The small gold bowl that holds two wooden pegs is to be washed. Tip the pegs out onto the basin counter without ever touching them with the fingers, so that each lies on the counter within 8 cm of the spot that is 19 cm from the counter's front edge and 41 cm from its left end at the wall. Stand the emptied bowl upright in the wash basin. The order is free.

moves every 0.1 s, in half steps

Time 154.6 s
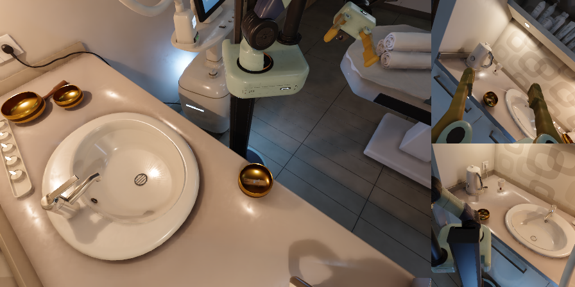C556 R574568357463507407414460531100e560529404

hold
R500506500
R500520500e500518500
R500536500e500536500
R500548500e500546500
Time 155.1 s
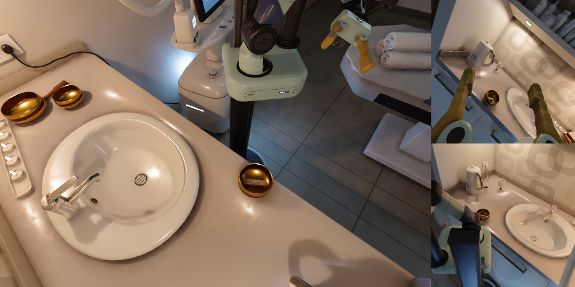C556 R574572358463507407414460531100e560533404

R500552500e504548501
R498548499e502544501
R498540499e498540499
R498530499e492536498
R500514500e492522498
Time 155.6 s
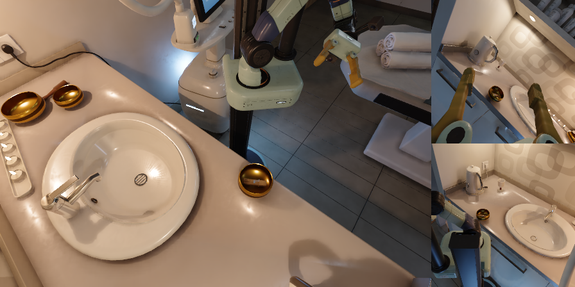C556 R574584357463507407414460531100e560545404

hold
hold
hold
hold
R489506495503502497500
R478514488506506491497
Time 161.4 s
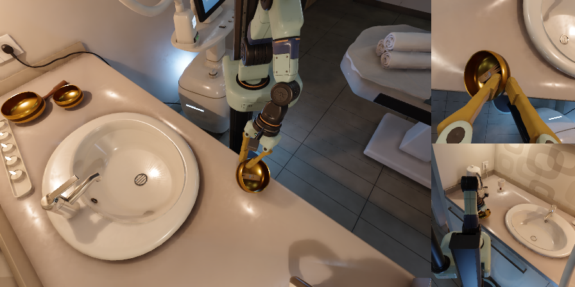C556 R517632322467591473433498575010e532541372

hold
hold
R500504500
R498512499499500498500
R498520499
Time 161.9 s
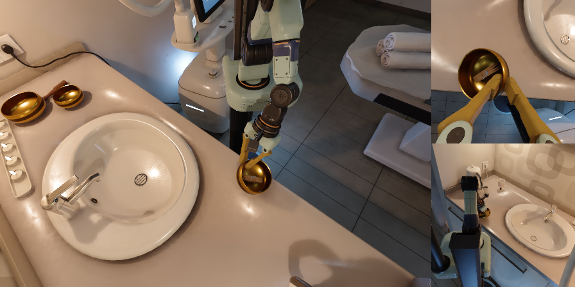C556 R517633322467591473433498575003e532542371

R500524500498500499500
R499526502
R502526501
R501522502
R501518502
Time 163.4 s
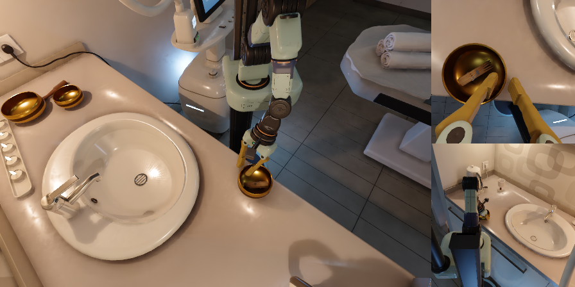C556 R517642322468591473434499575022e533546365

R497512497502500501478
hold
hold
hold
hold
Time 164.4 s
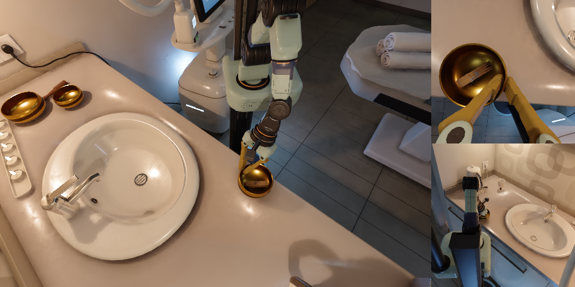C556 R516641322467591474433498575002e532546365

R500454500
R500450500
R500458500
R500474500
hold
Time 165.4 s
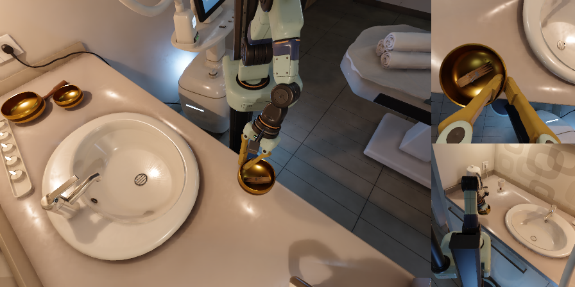C556 R515630319464589472431494572002e532542371

R472472457496482524500
R467464447497478528500
R465458445495478532500
R465458445495478534500
R467458445495480534500
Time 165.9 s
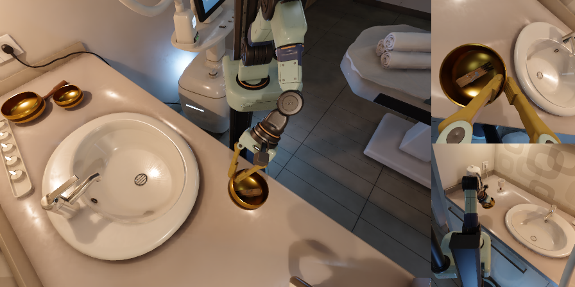C556 R506621305447576462423475558002e532544367

R470458448497480534500
R472460451499480535500
R474466451501482535500
R475472456501484535500
R478478459503484536500
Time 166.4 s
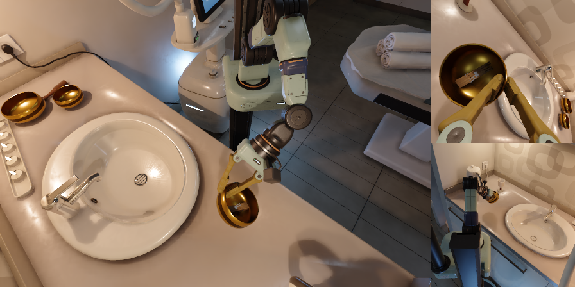C556 R499614294434559455426453547002e533549361

R479484463507484535500
R482490466509484536500
R484496469511484536500
R485500471511486534500
R486504475511486534500
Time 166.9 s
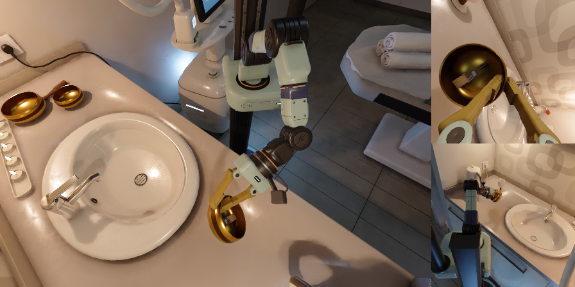C556 R494612284423539449442425530002e534556354

R489506478513486535500
R491508481515488535500
R492510483514488533500
R493514486514488533500
R497516489516488533500
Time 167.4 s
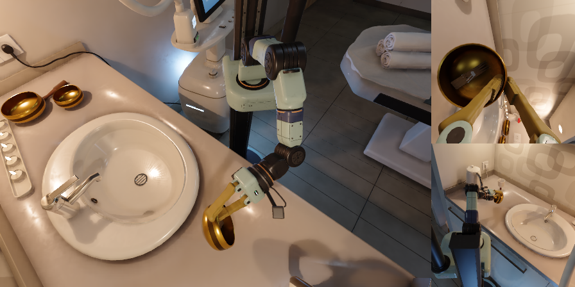C556 R491616279419521445466407513002e535566348

R499518489515490535500
R500518492515490535500
R502518492516490533500
R505518495516488533500
R509516496514488533500
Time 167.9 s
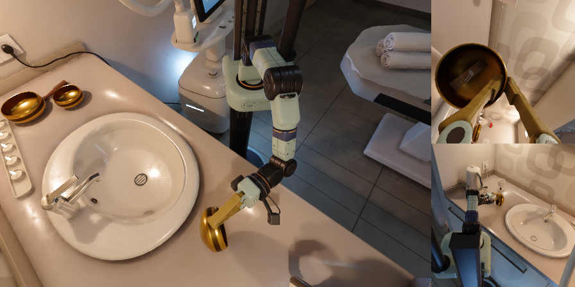C556 R492621277421504439497400497002e535577344

R514514493511488534500
R521510491509486536500
R527504493507486535500
R531498494505486535500
R535494495505486536500
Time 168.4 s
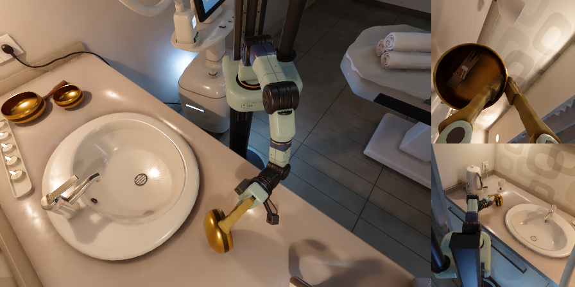C556 R498622275431484429530405492002e536587342

R534492497503486536500
R531492500501488535500
R527490501501490534500
R524488502504492532500
R522484502504494530500
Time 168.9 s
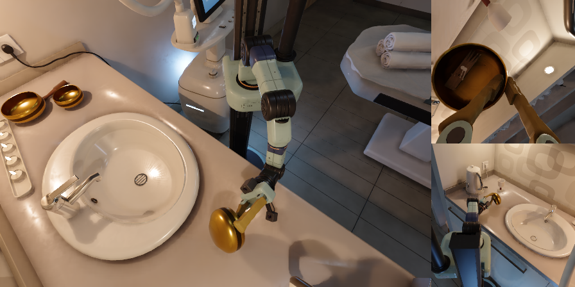C556 R506620275446467423558419493002e536593342

R520482501503496528500
R518482501503496526500
R516484500506498524500
R515484500506498524500
R515486500504498524500
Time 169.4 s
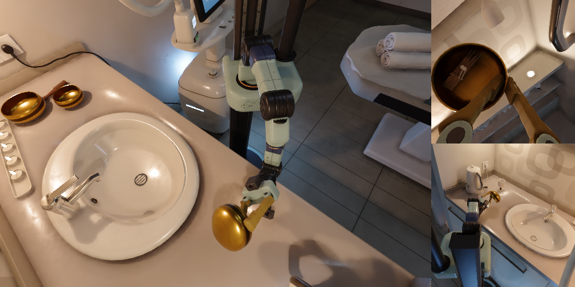C556 R511616274456460420575435492002e535593342

R514486502504498522500
R514490502506500522500
R514490502506500524500
R514492502506500524500
R512494501506498522500
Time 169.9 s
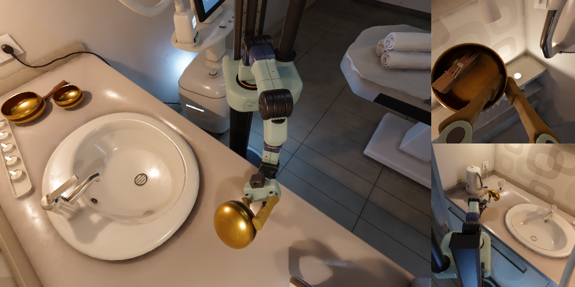C556 R514614275464456417586450489002e534593342

R508496500504500516500
R506498502501500511500
R504498501
R500498500501500502500
hold
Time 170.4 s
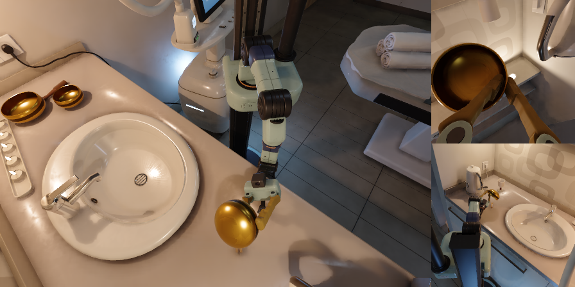C556 R516614275468456416590458488002e533592342

R499498502
hold
R498498501
R484496500501506498500
R463494500499514496500
R433492503499522489500
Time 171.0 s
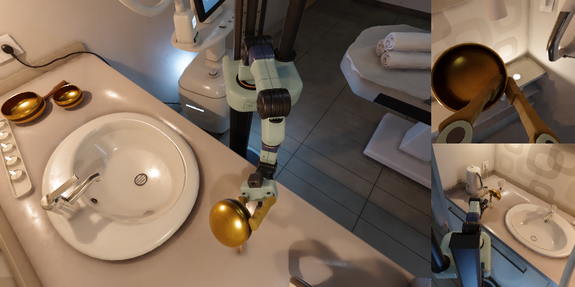C556 R510613275461457419588455482002e533592342

R411492509500530485500
R401492515499534481500
R400494518497536481500
R402496523498534479500
R407500529496534478500
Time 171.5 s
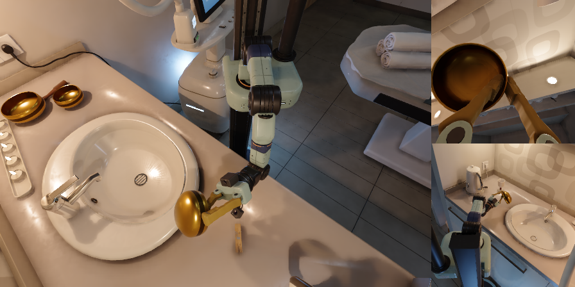C556 R485612279432465435569440459003e527589342

R411502536494534476500
R415506539494532476500
R421508541494530476500
R424512544492530475500
R429514547490530475500
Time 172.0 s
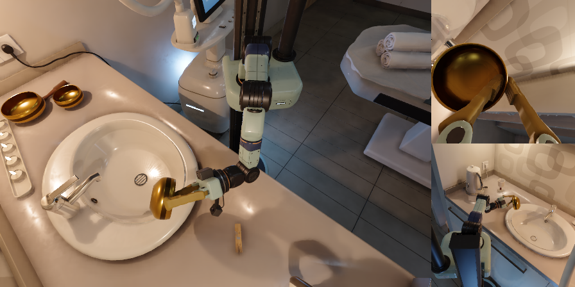C556 R463615289411480460540425448003e521585343

R433518548488530474500
R439520550488528474500
R445522551488528474500
R451524551486526474500
R453526550485526473500
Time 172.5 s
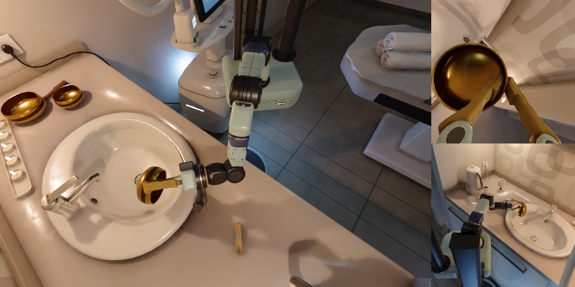C556 R448621302401500485507413452002e515583344

R458528547485526473500
R465528546482526474500
R469528545482524474500
R473530545482524476500
R476532541480524476500
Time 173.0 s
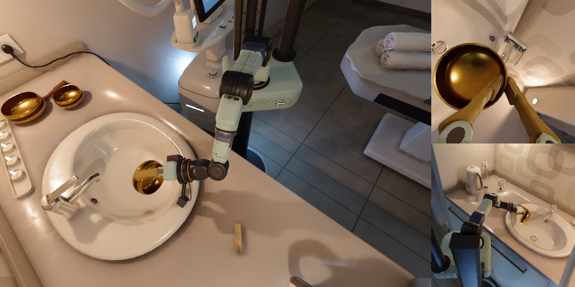C556 R439629314403523505476408469002e510581346

R479532538478522475500
R482530535477522477500
R487530532477522477500
R490532530477522477500
R490530528475522479500
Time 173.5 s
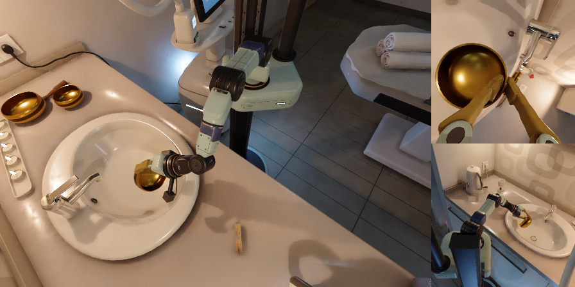C556 R434638323413546517453412497002e505580349

R491530525475522479500
R494530521474522481500
R495528517474520481500
R496526515472520482500
R496526514472522482500
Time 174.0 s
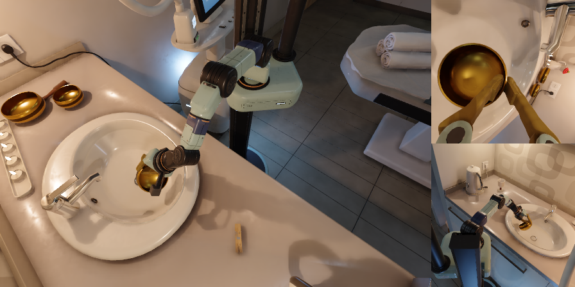C556 R433646328426565518441425528002e500579352

R497526512472522482500
R495524509471522484500
R494520507471522486500
R494520507471522486500
R493520504469522485500
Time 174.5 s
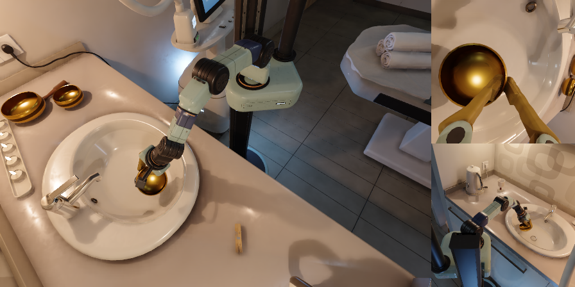C556 R431653330440579512440445559002e495579355

R491518504468522487500
R491516504470522488500
R490518506470524488500
R490518508470524488500
R487520511472526490500
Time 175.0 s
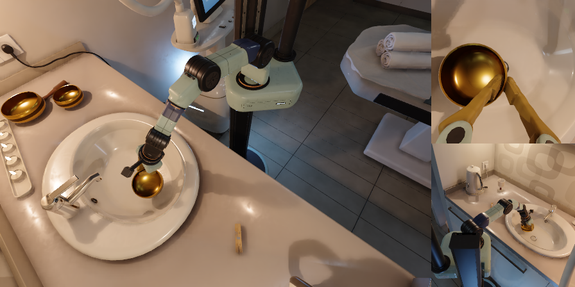C556 R428658331451587501451471582002e490580360

R486522515472526490500
R487524519474528491500
R488526522474528489500
R490530522478524490500
R491530518483520493500
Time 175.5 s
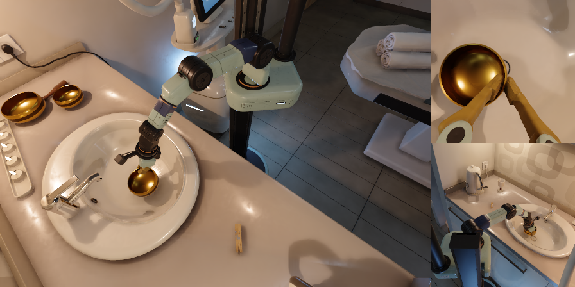C556 R424666337458590492471495596002e484584365

R494532513490512497500
R497532510
R499526504
R500518500
R500512500
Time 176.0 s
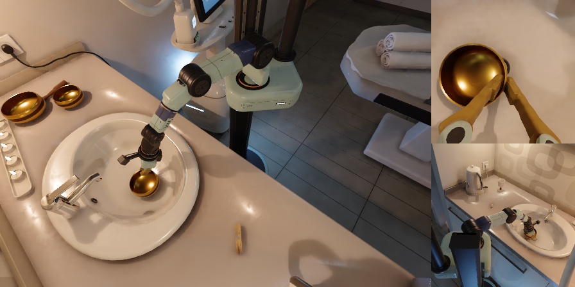C556 R423673338458590491475498597002e483591366

R502506501498500499500
R502504499
hold
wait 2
R501498498
hold
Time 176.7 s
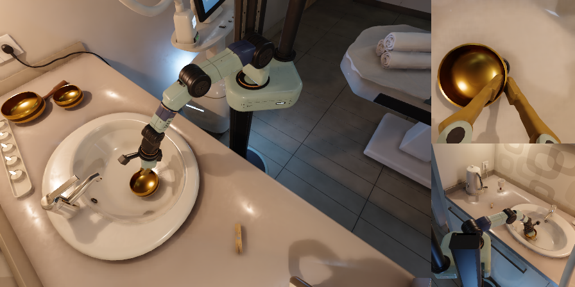C556 R423674338458590491475499597002e483592367

R502498499499500502500
hold
R500498500500500500500
hold
hold
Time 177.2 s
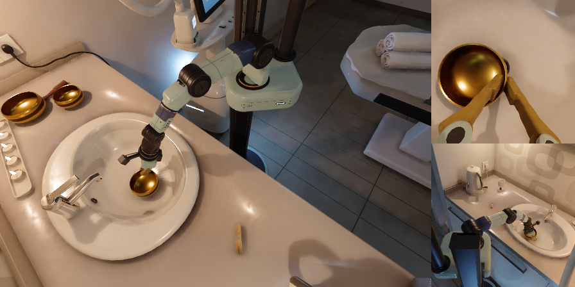C556 R423674338458590491475498597002e483591366

hold
R501500498500500500520
hold
hold
hold
hold
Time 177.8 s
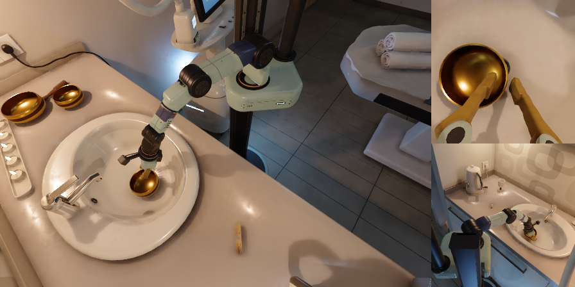C556 R423674338458590491475498597026e483591366

hold
R501496502
R504484501501500498500
R506464500
R512438501
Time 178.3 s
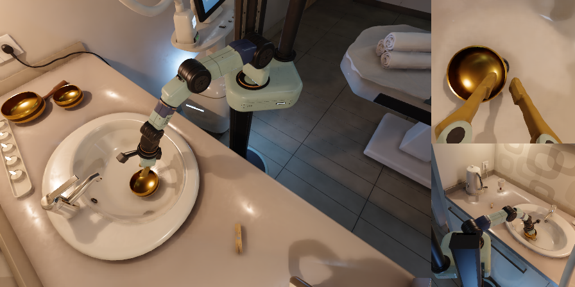C556 R424668338459591491475498597026e483587366

R518416503500500500524
R520402503
R521398506500500500540
R519402505501500498540
R517412505501500498540
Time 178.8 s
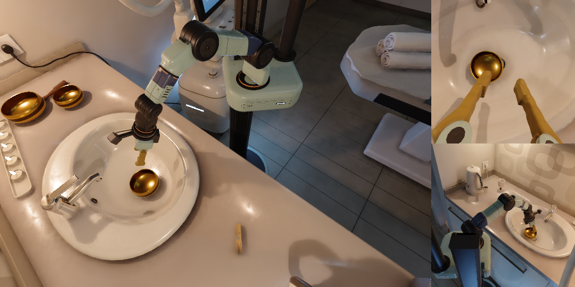C556 R429643339458590490475499597059e489565369

R512434503501500498535
R508460502
R504482501
hold
hold
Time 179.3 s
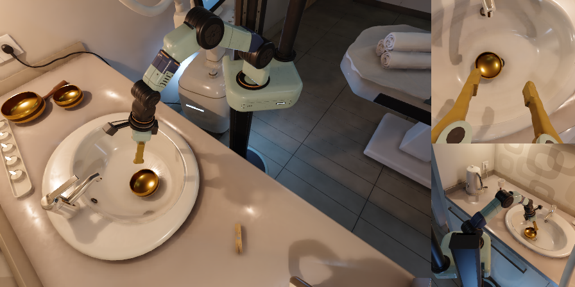C556 R431635340459591491475499597080e492558371

R500500500
hold
hold
hold
hold
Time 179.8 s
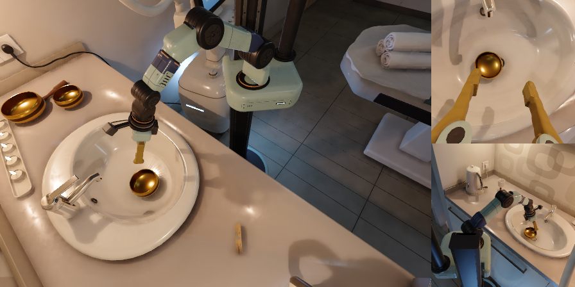C556 R431635340459591491475499597080e492558371

hold
hold
hold
hold
hold
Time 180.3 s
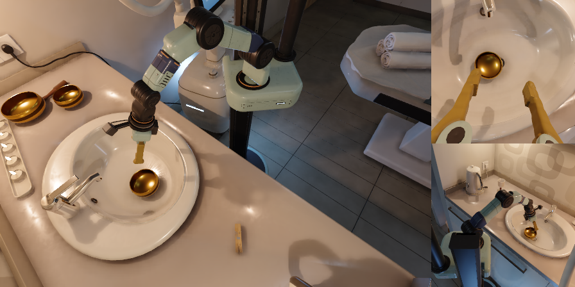C556 R431635340459591491475499597080e492558371

done
